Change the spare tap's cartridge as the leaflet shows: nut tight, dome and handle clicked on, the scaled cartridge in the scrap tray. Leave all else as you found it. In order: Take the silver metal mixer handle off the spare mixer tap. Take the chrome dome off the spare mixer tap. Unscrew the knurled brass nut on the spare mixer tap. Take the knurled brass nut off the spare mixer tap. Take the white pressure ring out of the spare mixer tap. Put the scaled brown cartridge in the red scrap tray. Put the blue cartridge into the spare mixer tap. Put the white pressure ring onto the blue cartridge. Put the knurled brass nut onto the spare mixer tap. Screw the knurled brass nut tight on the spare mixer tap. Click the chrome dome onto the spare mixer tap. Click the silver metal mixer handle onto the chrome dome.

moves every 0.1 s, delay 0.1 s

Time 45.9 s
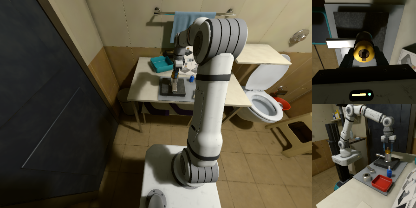C553 R538621405500600499486501599049e541528319

R501499500501444500500
R501499501501444500500
R501499501501444500500
R501499501502444500500
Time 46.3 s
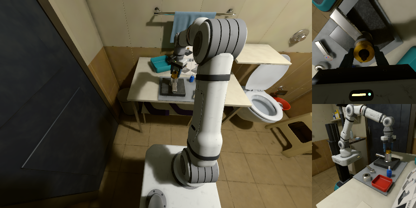C553 R538621405500600499417501556049e541528319

R501498501502444501500
R501498501501444501500
R501498500501444500500
R501498500501445500500
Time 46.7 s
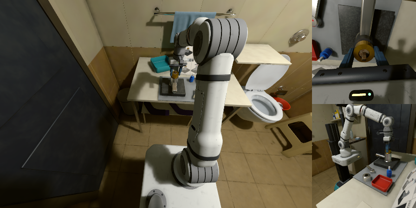C553 R538621405500600500403500477049e541528319

R500498500500445500500
R501498500500444500500
R501498500501444500500
R500498500501444500500
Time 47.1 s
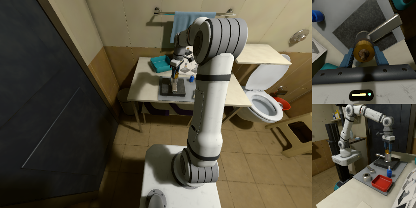C553 R538621405500600500451500413049e541528319

R501498500501444500500
R501498500501444500500
R501498500501444500500
R501497500501444500500
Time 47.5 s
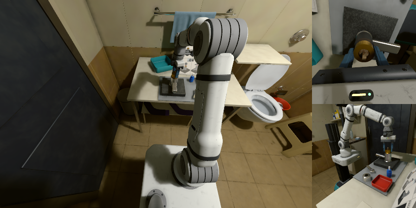C553 R538621405500600499531500405049e541528319

R501497500501445500500
R501497500501445500500
R500497500501456500500
R500499500501478500500
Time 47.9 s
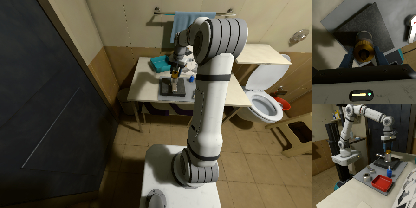C553 R538620405500600500591500459049e541528319

R500500500
hold
hold
R500492500
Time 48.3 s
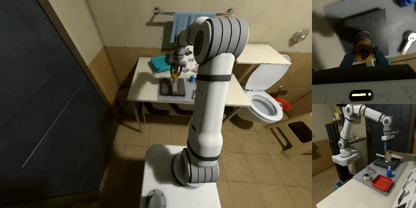C553 R538620406500600500597500477049e541528318

R500483500
R500476500
R500474499
R503472499499504500500
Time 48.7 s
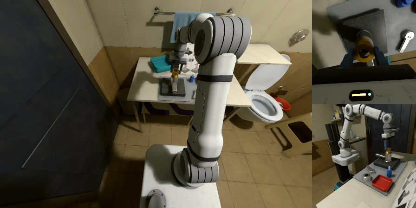C553 R538614406500600500597500477049e541527317

R508473498500509500500
R517482498500514500500
R525492497500517500500
R529502497500519500500
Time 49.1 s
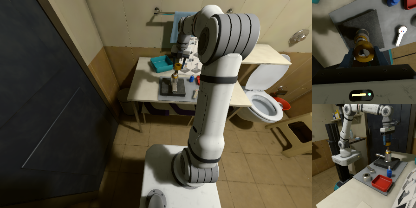C553 R542604405500600500594500465049e542525314

R529509496500519500500
R527515496499519500500
R526519497500519500500
R524523497500519500500
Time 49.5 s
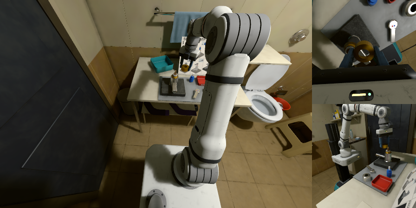C553 R554607404499600500580500440049e547525314

R522526497500519499500
R520530498500519499500
R517533498500519500500
R515535498500519500500
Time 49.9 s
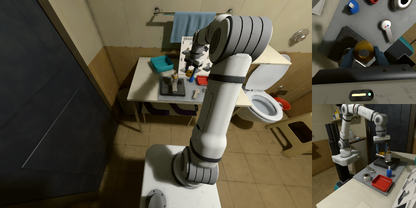C553 R563618402500600500560500420049e551527316

R512537499500519500500
R509539499500519500500
R507540499500518500500
R504538499500517500500
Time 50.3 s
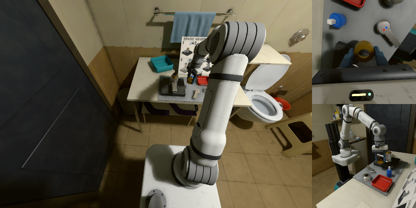C553 R569635402500600500535500406049e554531321

R502533500500514500500
R501524500500508500500
R500514500
R500506500
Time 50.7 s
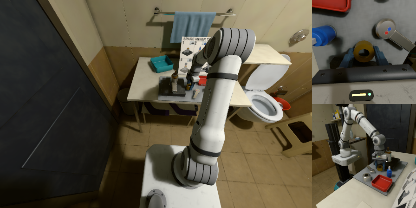C553 R570649401500600500515500401049e556536327

hold
hold
R500500500
hold
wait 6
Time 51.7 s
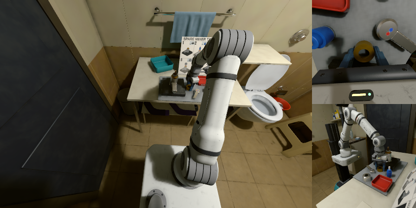C553 R570650402500600500515500401049e556536328

R500500500500500500511
hold
hold
hold
R500497500
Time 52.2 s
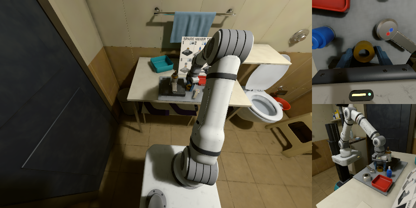C553 R570650402500600500515500401060e556536328

R500487499501500499500
R500476499501498498500
R500470499501494493500
R501470500502490489494
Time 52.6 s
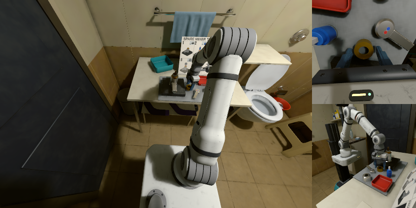C553 R570645402501600501516500401060e555534325

R500470500503488488500
R499471500504488488500
R497472500504488488500
R494472500505487488500
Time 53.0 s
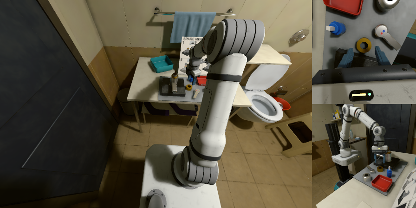C553 R570632402517598506532500405054e550528318

R493473500505487488500
R491474500506487489500
R488476500506487490500
R487477499506487490500
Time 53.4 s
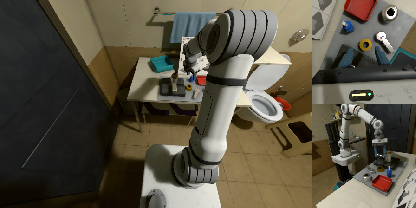C553 R567621402531593519550500414054e545522309

R485479500507487490500
R483481500507486491500
R481483499508486492500
R480485499508486493500
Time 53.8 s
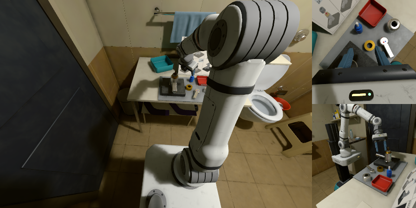C553 R561612402539585535567500425054e541518299

R479487499508486493500
R478489500508486493500
R477492500509486494500
R476494499509486494500
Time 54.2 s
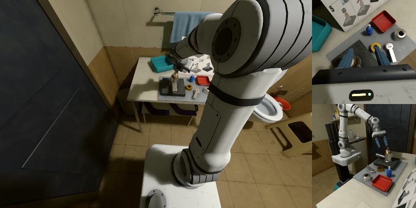C553 R551606402538576553581500441054e539515290

R476496499510486495500
R476499501510486496500
R479504503509487496500
R483507503508489496500
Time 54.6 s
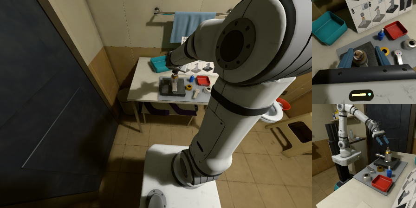C553 R541604401531564570591500459054e538513285

R490506502505493498500
hold
hold
hold
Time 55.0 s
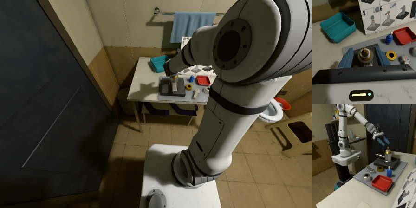C553 R536607402525558578595500469054e537514286

R502508505
R504516510
R504520511
R504519509
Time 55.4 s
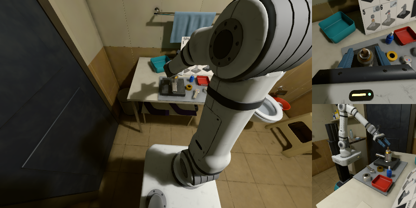C553 R537610404525558578595500469054e537515290

R503515506
R501512503
R500506500
hold
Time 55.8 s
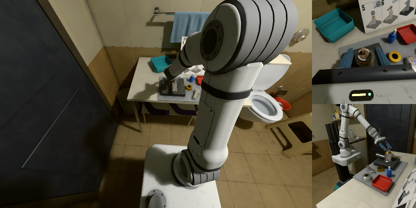C553 R538617407525558578595500469054e536517296

R500500500
R500500500500500500460
R500500500500500500460
R500500500500500500460
R500500500500500500460
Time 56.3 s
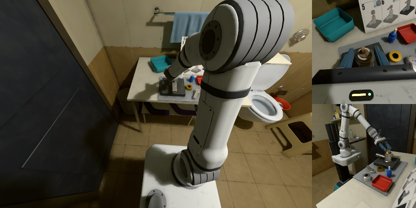C553 R538617407525558578595500469046e536517297

R500500500500500500463
hold
hold
hold
R500492500
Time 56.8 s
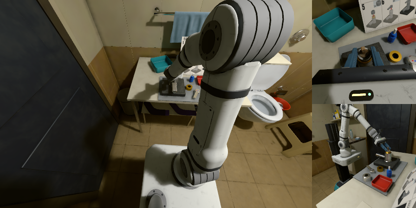C553 R538617407525558578595500469034e536517297

R500484500
R500477499
R501475499
R503478498500501500500
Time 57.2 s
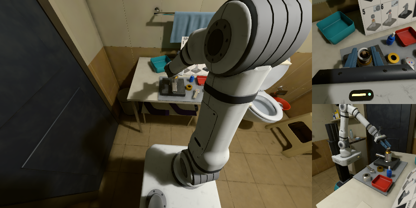C553 R538610407525558578595500469034e537516293

R508483496500503500500
R518491492500505500500
R529501487500508500500
R539509482500511500500
